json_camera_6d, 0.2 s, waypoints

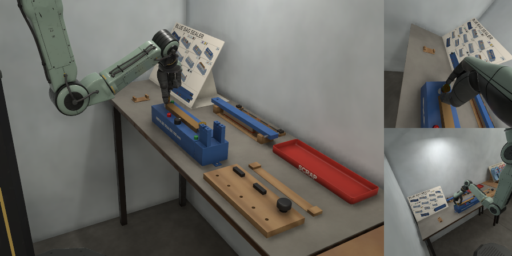R -93 -119 1540, -1 90 44, 11 -44 89, 16, tips 20 32 149, 20 81 150, 8 53 90, -13 48 80. Base. Camera 671, 2 -90 -43
{"arm": {"position": [-0.093, -0.119, 1.540], "rotation": [-0.994, -0.053, 0.092, 0.106, -0.438, 0.893], "gripper": 0.016, "thumb": [0.020, 0.032, 0.149], "index": [0.020, 0.081, 0.150], "middle": [0.008, 0.053, 0.090], "ring": [-0.013, 0.048, 0.080]}, "base": [0.000, 0.000, 0.000]}

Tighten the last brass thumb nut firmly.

{"arm": {"position": [-0.092, -0.120, 1.540], "rotation": [-0.965, 0.099, -0.244, -0.263, -0.428, 0.865], "gripper": 0.016, "thumb": [0.020, 0.031, 0.148], "index": [0.020, 0.081, 0.150], "middle": [0.008, 0.053, 0.090], "ring": [-0.013, 0.048, 0.080]}, "base": [0.000, 0.000, 0.000]}
